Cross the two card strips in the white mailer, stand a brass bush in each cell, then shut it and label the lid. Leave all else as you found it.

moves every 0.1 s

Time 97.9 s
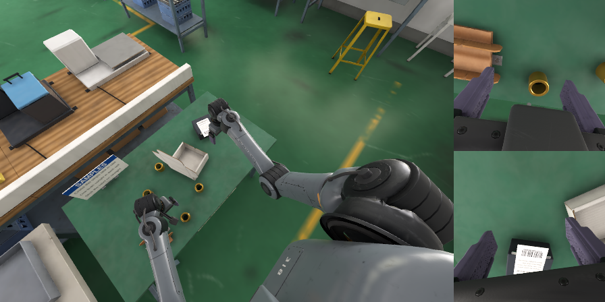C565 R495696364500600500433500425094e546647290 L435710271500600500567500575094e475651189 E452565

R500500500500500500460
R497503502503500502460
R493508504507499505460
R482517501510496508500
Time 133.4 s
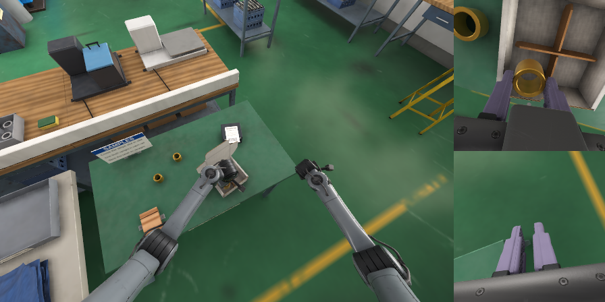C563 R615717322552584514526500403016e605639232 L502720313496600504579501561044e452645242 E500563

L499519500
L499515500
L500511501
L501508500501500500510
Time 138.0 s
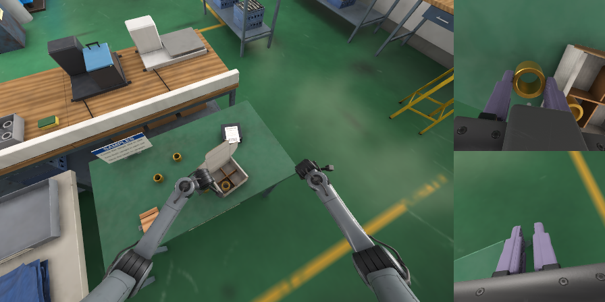C563 R615717322552584514524501403016e605639232 L474718309489599511571500570044e435651228 E500563

L523470528502506502500
L532479537501507501500
L535487536499507500500
L528493527499505499500
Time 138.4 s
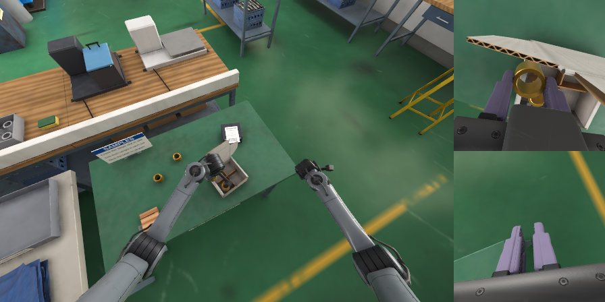C563 R615717322552584514524501403016e605639232 L487708322489599513578501563044e445646242 E500563

L518496517499503499500
L508499507
L502499502
hold
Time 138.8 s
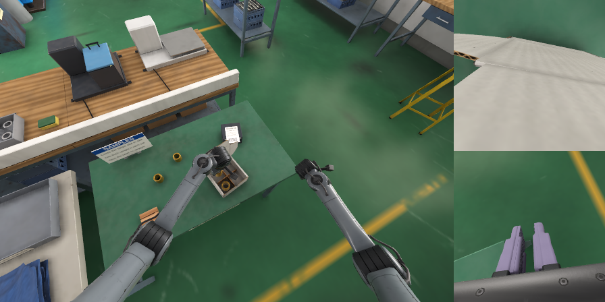C563 R615717322552584514524501403016e605639232 L492707327490599512579500561044e449643247 E500563

hold
hold
hold
L500508500
L500516501e496496507
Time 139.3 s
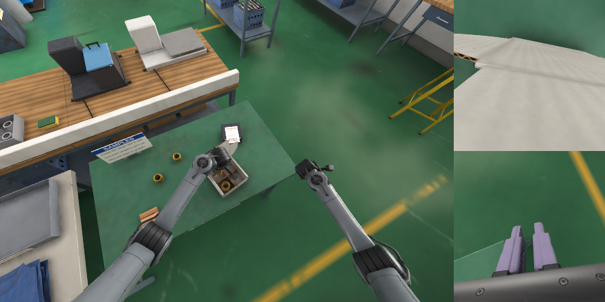C563 R615717322552584514524501403016e605639232 L491709327490599512579501561044e448643247 E500563

L500521501
L500524501
L500526500
L500523500
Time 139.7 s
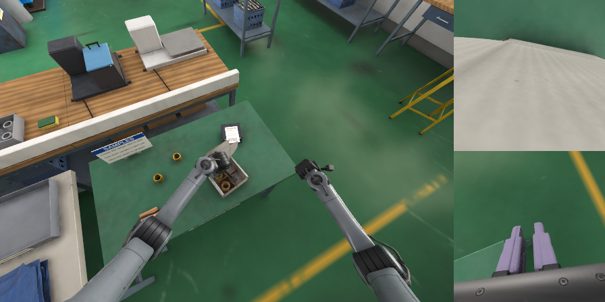C563 R615717322552584514524501403016e605639232 L491719327490599512579501561044e448640251 E500563

L500518501
L500514501
L500511500
L500509500500500499510
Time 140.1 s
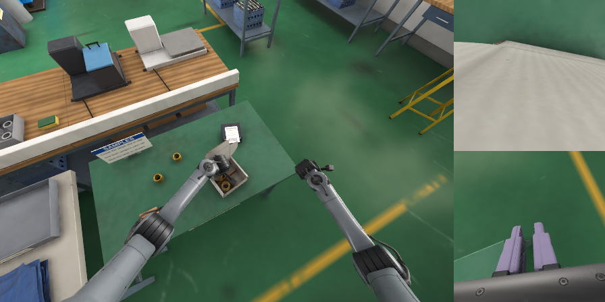C563 R615717322552584514524501403016e605639232 L491727327490599512579500561044e450639253 E500563

L500505500500500500505
hold
hold
hold
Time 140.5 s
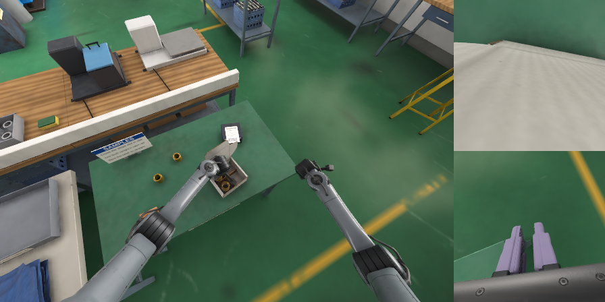C563 R615717322552584514524501403016e605639232 L491728327490599512579500561049e450639253 E500563

hold
L499499499
L500491500
L499482500
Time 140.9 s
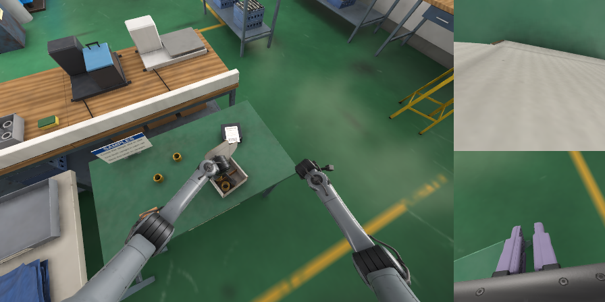C563 R615717322552584514524501403016e605639232 L491728327490599512579500561049e449639253 E500563

L495474498501502501500
L487472494503506502521
L471482487507513505500
L456493481510519508500e440508477
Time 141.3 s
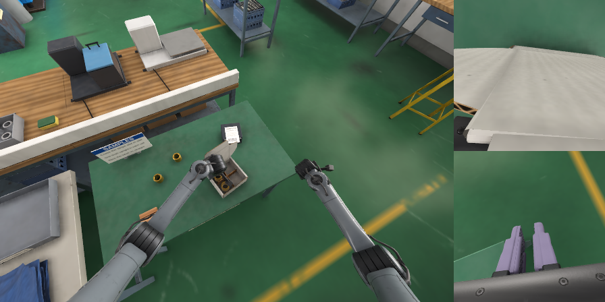C563 R615717322552584514524501403016e604640231 L485716325488597519585500552049e439644245 E500563

L446499478511523510500
L443501480510524509500
L442503485506523506500
L440503492502521503500
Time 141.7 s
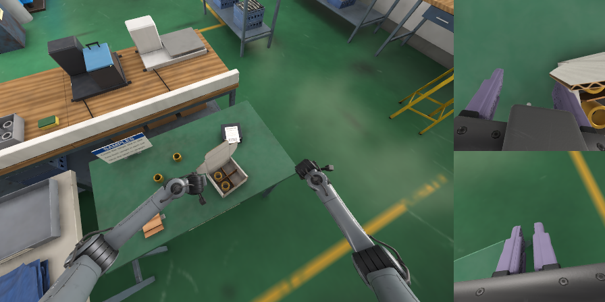C563 R615717322552584514524501403016e605639232 L464716317486592536597505524070e407640237 E500563

L439502501499519501500e451474492
L440501506496517500500e461474498
L440501510493515499500
L441502511492514498500
